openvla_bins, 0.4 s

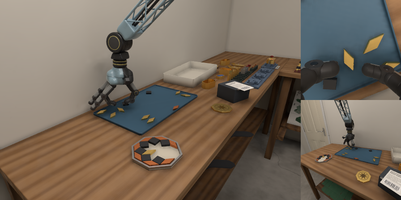R -138 19 958, -5 92 38, -92 10 -37, 35, tips 0 -30 158, 30 125 157, 0 28 160, -30 125 157. Camera 445, -2 -91 -41

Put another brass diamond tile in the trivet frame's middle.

127 127 129 128 126 127 58 128 128 128 128 128 128 128 128 128 128 128 128
